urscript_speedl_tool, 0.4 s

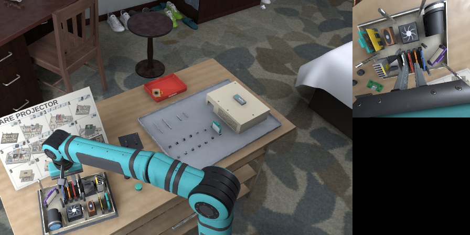R -341 1109 712, 0 100 0, -93 0 -36, 17. Camera 1216, 4 72 70, 100 -6 0

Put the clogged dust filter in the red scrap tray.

speedl(in_tool([0.118, -0.166, -0.011, -0.01, -0.01, 0.00]), a=5)
rq_move(216)
